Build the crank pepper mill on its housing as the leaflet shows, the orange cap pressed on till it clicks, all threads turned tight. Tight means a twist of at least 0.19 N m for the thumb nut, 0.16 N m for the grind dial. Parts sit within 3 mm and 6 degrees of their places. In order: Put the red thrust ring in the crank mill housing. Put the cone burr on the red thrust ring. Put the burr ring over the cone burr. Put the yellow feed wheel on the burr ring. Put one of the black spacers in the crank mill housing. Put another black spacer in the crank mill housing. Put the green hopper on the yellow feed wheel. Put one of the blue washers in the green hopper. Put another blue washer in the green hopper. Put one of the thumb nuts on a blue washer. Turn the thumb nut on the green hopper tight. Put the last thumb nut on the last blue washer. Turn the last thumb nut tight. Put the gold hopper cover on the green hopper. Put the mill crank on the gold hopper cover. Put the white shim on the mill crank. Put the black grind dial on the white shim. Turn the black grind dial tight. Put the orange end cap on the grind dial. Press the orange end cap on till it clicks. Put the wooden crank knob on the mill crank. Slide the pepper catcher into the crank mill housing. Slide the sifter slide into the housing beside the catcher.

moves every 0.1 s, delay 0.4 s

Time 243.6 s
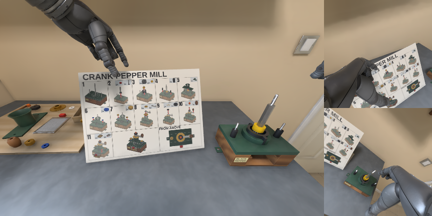C531 R582519294500600500500500600096t515488623i521606624m504606625r487607622l472604602e628527239 L474520328541591500501500400059t515504624i515403625m506456574r490460566l479461560e400521269 E500517

hold
hold
hold
L487504496500497500500
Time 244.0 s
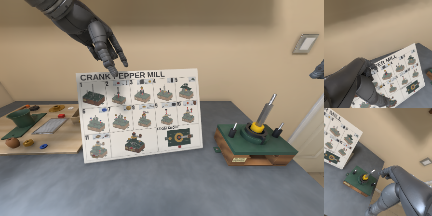C531 R582519295500600500500500600096t515488623i521606624m504606625r487607622l472604602e626526239 L473520328541591500501500400059t515504624i515403625m506456574r490460566l479461560e398521269 E500517

L473509492500494500500
L457514488500490500500
L449517485500489500500
L444520485500488500500e464520470
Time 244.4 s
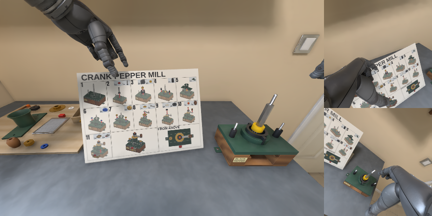C531 R582519295500600500500500600096t515488623i521606624m504606625r487607622l472604602e627526239 L473520328541591500501500400059t515504624i515403625m506456574r490460566l479461560e398521268 E500517

L444520486500487500500e466521468
L444520489500487500500e470523470
L444520493500487500500e474523471
L443522499500486500500e478523473
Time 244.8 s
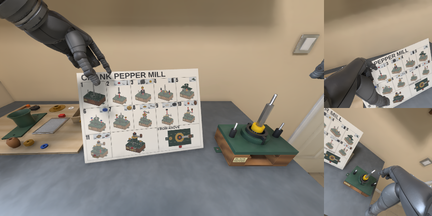C531 R582519295500600500500500600096t515488623i521606624m504606625r487607622l472604602e627527239 L457526324540591506514500401059t515504624i515403625m506456574r490460566l479461560e385528259 E500517

L444522505500486501500e483520477
L446522511499486501500e487517481
L447520515500487500500
L447519518500487500500
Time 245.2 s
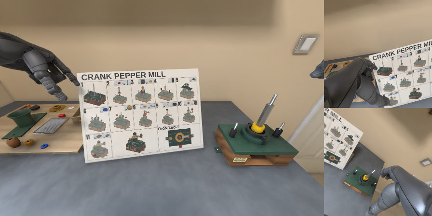C531 R582519295500600500500500600096t515488623i521606624m504606625r487607622l472604602e627527239 L435535321539591513532500405059t515504624i515403625m506456574r490460566l479461560e374538247 E500517

L446518520500488500500
L448518521500489501500
L448518521500489501500
L448517522500488501500
